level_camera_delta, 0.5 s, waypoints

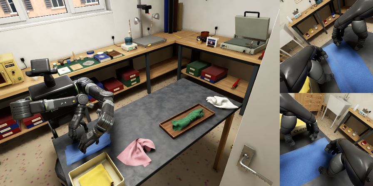R -415 746 719, 17 97 -15, -52 -4 -85, 56, tips 15 11 124, 21 82 125, 4 82 125, -13 83 122, -28 85 109. L -343 748 645, -13 97 19, 92 5 38, 56, tips 15 -11 124, 21 -82 125, 4 -83 125, -13 -83 122, -27 -85 109. Base. Camera 823, -4 54 84, 100 8 0

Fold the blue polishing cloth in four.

R509517506498517499499t500501500i500499500m500499500r500500500l500500500 L486517502501523501499t500499500i500500500m500501500r500500500l500500500 B500500500
